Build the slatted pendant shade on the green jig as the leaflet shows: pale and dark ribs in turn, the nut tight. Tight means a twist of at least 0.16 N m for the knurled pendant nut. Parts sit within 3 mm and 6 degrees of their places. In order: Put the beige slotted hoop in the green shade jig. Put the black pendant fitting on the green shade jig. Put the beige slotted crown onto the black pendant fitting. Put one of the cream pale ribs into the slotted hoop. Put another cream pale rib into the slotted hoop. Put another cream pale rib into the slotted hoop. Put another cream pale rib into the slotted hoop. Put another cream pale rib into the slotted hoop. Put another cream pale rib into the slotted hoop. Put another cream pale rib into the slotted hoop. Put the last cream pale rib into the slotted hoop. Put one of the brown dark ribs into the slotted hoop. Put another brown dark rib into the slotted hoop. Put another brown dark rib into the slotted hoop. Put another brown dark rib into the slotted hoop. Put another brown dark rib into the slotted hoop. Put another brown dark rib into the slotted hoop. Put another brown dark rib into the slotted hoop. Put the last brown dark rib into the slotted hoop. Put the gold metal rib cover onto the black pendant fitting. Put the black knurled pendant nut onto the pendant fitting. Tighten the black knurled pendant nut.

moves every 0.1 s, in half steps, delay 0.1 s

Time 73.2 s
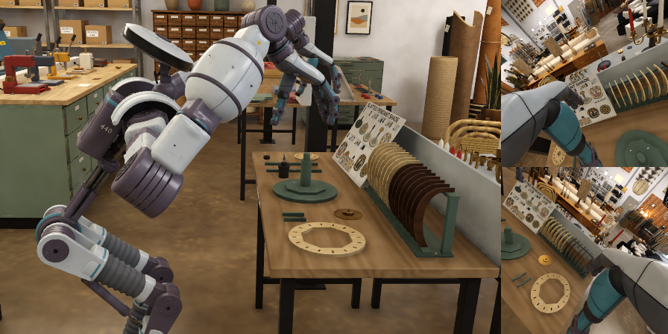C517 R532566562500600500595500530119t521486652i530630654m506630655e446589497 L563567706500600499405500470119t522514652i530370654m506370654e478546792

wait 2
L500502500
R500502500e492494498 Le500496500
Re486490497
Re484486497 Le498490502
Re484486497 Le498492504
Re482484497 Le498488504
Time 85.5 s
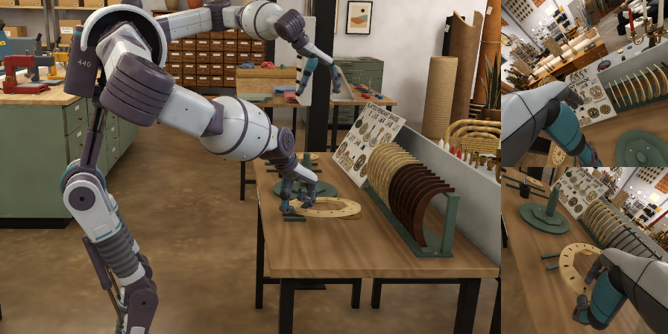C517 R536638591501600499579500561016t528533634i526581637m509556579e445540496 L564567706500600500405500470119t521514652i530370654m506370654e468506791

R514436591502468500500t500519491i505476486e589434534
R518436593502468500500e590430540
R522438593502468500500e594426550
R526440593502470500500e595420560
R526446593502472500500e589426564
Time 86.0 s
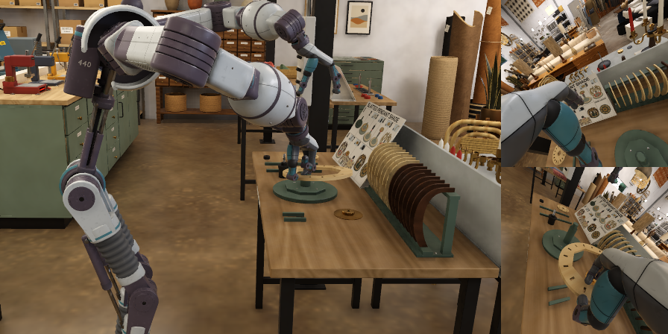C517 R541620617500600499556500583016t528533634i526581637m509556579e474517509 L564567706500600500405500470119t522514652i530370654m506370654e468506791

R522458591500474500500e583438568
R518468589502478500500
R516478585502482500500
R508496578502486500500
R507506576502492500500t499519491
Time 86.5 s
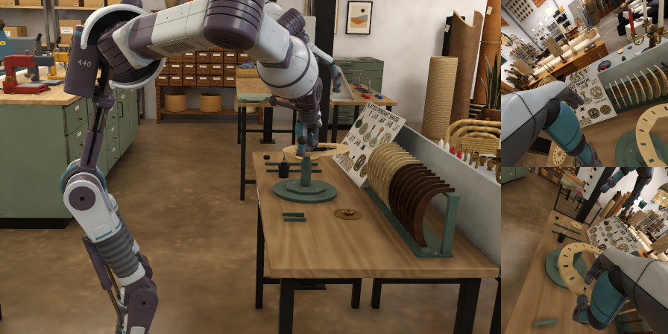C517 R546611640500600499538501593016t528532634i526581637m509556579e495503528 L563567706500600500405500470119t522514652i530370654m506370654e468506791

R503512574502496500500
R499520570
R497528564
R497536558e542514552
R498550542t499519492i505475485
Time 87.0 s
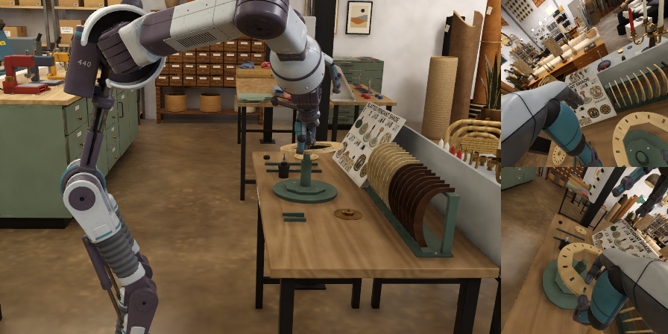C517 R546615657500600499535501594016t527533634i526581637m509556579e506500543 L564567706500600500405500470119t522514652i530370654m506370654e468506791

R499566522
R502576506
R502582500e519554513
R500582498e517554513
R500580498e514558509
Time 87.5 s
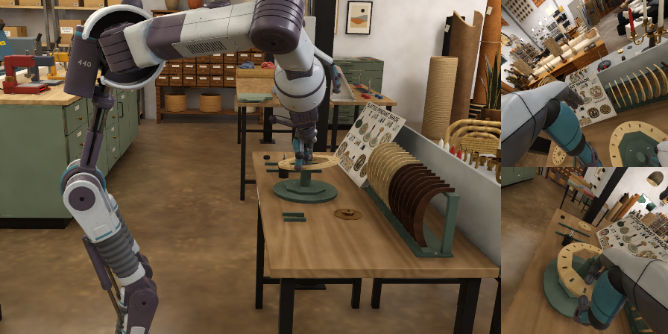C517 R546635664499600499535501594016t526532634i526581637m509556579e516512553 L564567706500600500405500470119t522514652i530370654m506370654e468506791

R502566498e510550506
R502548498t501521490i505477487e508534508
R500526500e504518504
R498510500e500508500
Re500504500
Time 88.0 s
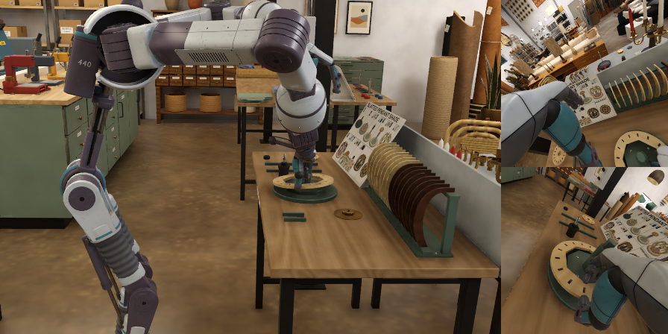C517 R546648664499600500535500594015t525533634i534580638m509556579e517519555 L564567706500600500405500470119t522514652i530370654m506370654e468506791

hold
hold
Rt504520491i495477485
hold
hold
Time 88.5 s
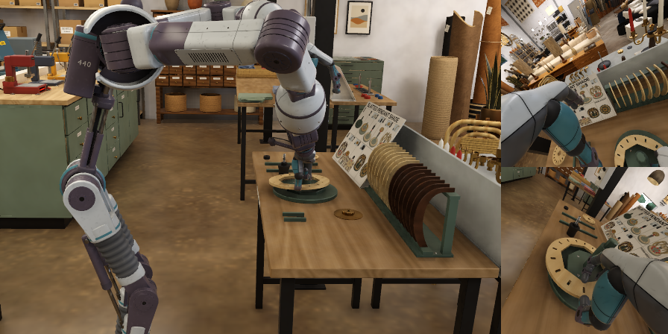C517 R546648663500600499535501594015t524533634i535580638m509556579e517520555 L564567706500600500405500470119t522514652i530370654m506370654e468506791

R500498500502502500500t505520491e496506494
R502498498504506500500e494510490
R502500498506512500500e493514484
R500502496506516500500e491520480
R502500496506518500500e489518477
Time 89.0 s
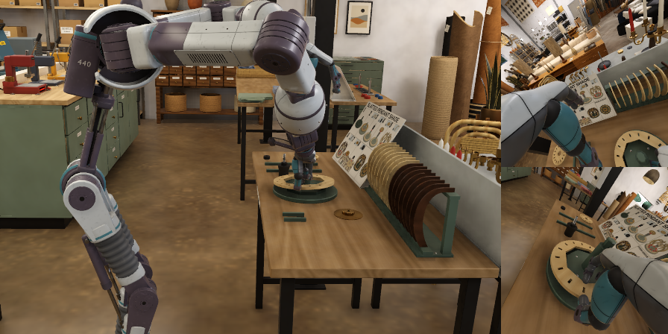C517 R546648663499600501539499592015t526533634i532580638m509556579e517521553 L563567706500600500405500470119t522514652i530370654m506370654e468506791

R504498496508518500500e491510484
R500500498508518500500e494504492
R500502496506516500500e496504494
R502500498504512500500
R500500498504508500500t505520491e496508494
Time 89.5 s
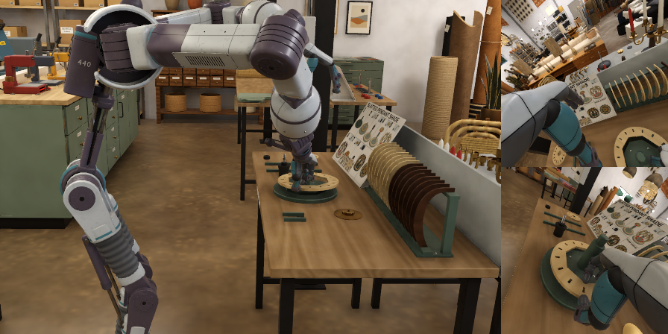C517 R547648663499600507554495584015t526533634i532580638m509556579e515524550 L563567706500600500405500470119t522514652i530370654m506370654e468506791

hold
hold
hold
R500500500
hold
Rt506520491i499476484
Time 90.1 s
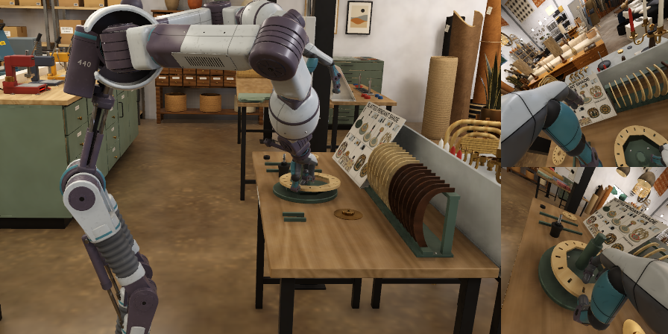C517 R546649663499600508556494583015t527533634i532580638m509556579e515524550 L563567706500600500405500470119t522514652i530370654m506370654e468506791

hold
Ri502477486
Rt500520491i504480488
Rt498519492
R500500498500496500500t501518493i497479487
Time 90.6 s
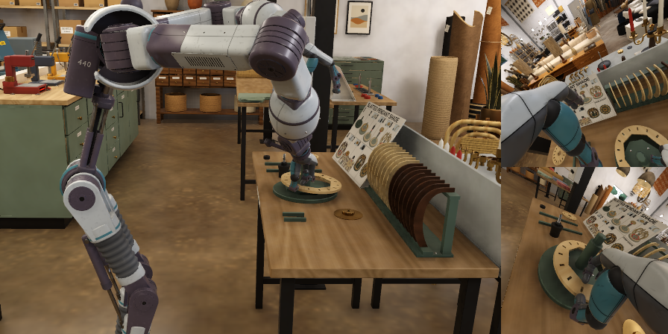C517 R546649663499600508556494583016t531532634i530580637m509556579e515524550 L563567706500600500405500470119t522514652i530370654m506370654e468506791

R498500498502492500500t500517493i503481490
R496500498502488500500i503482490
R496502498502488498500t500516493i501481489
R498502498502488498500t499516493i503483490
R498502498502490500500
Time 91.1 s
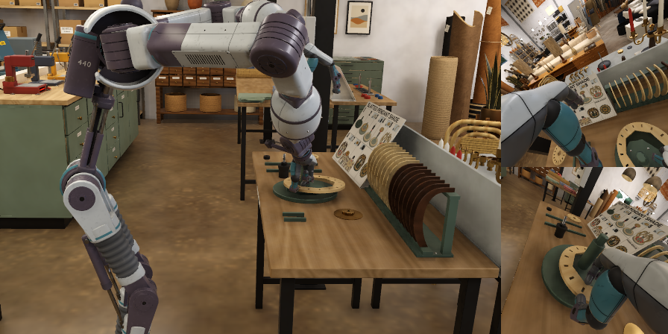C517 R546649662499600509550493586016t532532634i526580637m509556579e515522550 L564567706500600500405500470119t522514652i530370654m506370654e468506791

R500498500502492500500
hold
Rt498515494
hold
hold
hold
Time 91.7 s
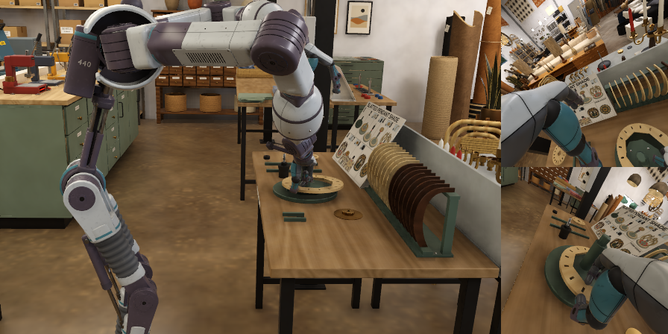C517 R546649662498600510545492589016t532532634i526580637m509556579e516521551 L563567706500600500405500470119t522514652i530370654m506370654e468506791

R500500500502498500500
R500500500502494500500t497515493
R500500500502490500500
R500498502502486500500
R500498502502482500500
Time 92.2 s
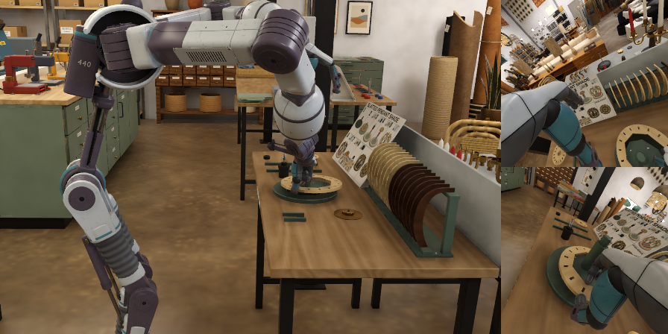C517 R546649662498599511540491591016t531532634i526580637m509556579e516520552 L563567706500600500405500470119t522514652i530370654m506370654e468506791

R500498502504480500500
R500498500504482502500
R500498500504482502500t497515494
R502498500502482500500
R500500500502482500500
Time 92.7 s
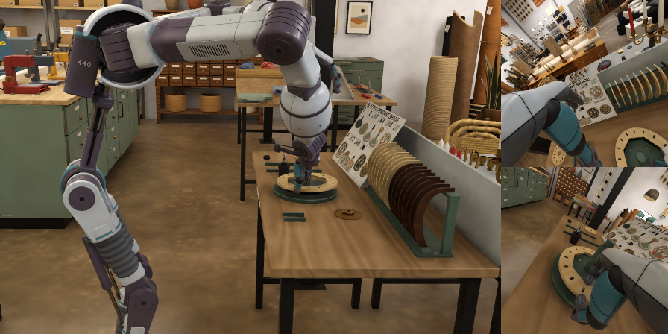C517 R545649662495599513522489597016t530532634i526580637m509556579e519514559 L564567706500600500405500470119t522514652i530370654m506370654e468506791

R500498502502488502500
R502498502502492502500
hold
hold
hold
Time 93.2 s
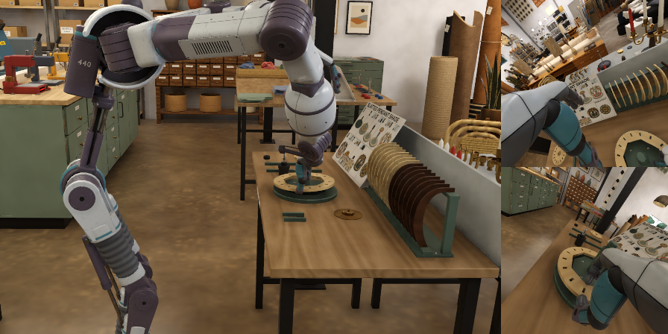C517 R546649663493599513516488598016t529532634i526580637m509556579e520513562 L564567706500600500405500470119t521514652i530370654m506370654e468506791

R500500500500502500500
R498502502500504502500t498515494i504482490
R498504504502506504500
R500506506502508504500
R500506504502508504500
R500504502
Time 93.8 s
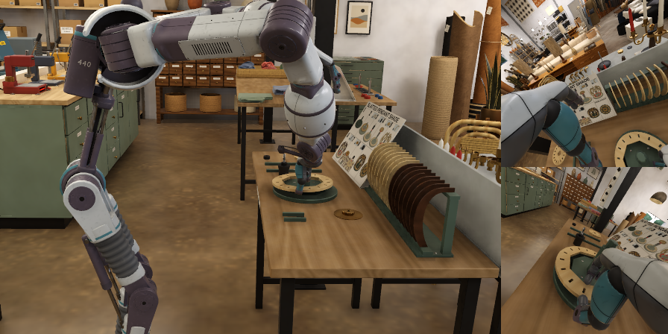C517 R545650664491599514521488597016t527532634i527581637m509556579e520514562 L563567706500600500405500470119t522514652i530370654m506370654e468506791

hold
hold
hold
R500500502500504500500
R500500502500508500500
R502500502502512502500
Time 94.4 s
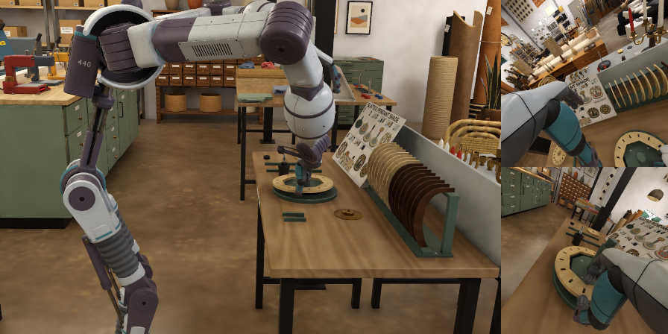C517 R545650664490599514523488597016t527532634i527581637m509556579e520515562 L563567706500600500405500470119t522514652i530370654m506370654e468506791

R504500502502516502500
R502500504502518502500
R502500504500516500500
R502504502500512500500
R502502504498508502500
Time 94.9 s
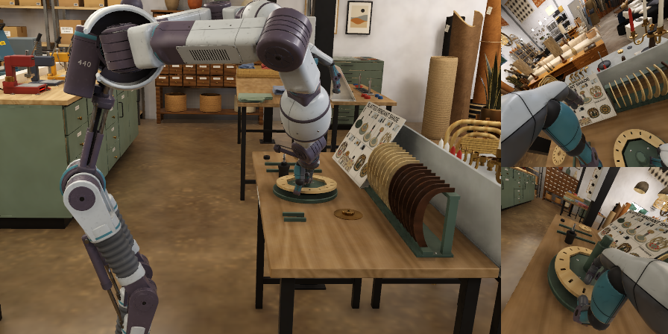C517 R546651665491598515537489592016t527532634i527581637m509556579e518520557 L563567706500600500405500470119t522514652i530370654m506370654e468506791

R500506502498506502500
R502504502498504502500
hold
R502502502496500500500
hold
